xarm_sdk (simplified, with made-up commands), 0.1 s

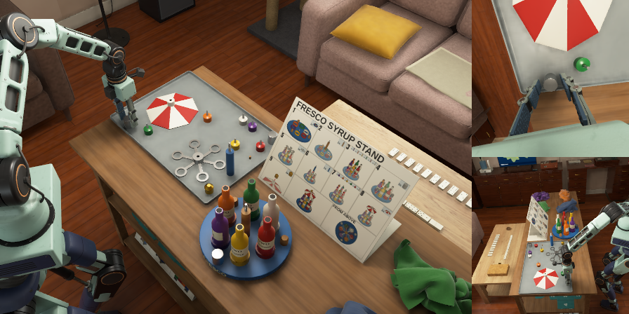R 298 508 42, 0 0 -100, 58 -81 0, 50. Base. Camera 376 -715 1184, 16 63 -76, 97 -26 -1
arm.set_servo_cartesian([297.5, 507.8, 42.0, -179.8, 0.0, 35.5])
arm.set_gripper_position(306)
base.move(0.0, 0.0, 0.0)

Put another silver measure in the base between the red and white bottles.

arm.set_gripper_position(59)
